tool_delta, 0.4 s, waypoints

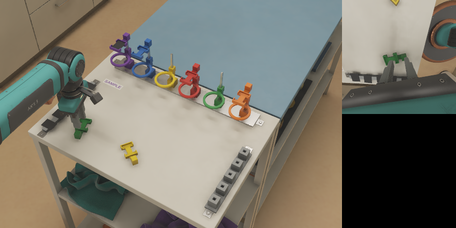R -284 1024 900, 1 100 0, -25 0 -97, 29. Camera 1089, -1 74 67, 100 1 0

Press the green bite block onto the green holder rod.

R493515518500500499500
